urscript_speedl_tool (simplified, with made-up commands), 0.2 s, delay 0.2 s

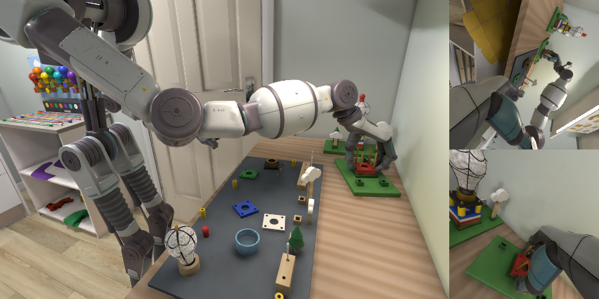R 417 369 657, -1 100 0, 99 1 -16, 51, tips 21 21 153, 30 92 155, 6 92 154. L -97 269 869, 10 -62 -77, -60 -66 45, 119, tips 21 14 152, 30 -130 154, 6 -130 154. Base. Camera 415, -3 40 92, 100 7 0

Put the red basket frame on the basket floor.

right: speedl(in_tool([0.000, 0.000, 0.000, 0.00, 0.00, 0.00]), a=5)
right: rq_move(114)
right: set_thumb([0.000, -0.017, 0.000])
right: set_index([0.000, 0.026, 0.000])
right: set_middle([0.000, 0.030, 0.000])
left: speedl(in_tool([0.000, 0.000, 0.000, 0.00, 0.00, 0.00]), a=5)
left: rq_move(0)
left: set_thumb([0.000, 0.000, 0.000])
left: set_index([0.000, 0.000, 0.000])
left: set_middle([0.000, 0.000, 0.000])
set_base([0.000, 0.000, 0.00])
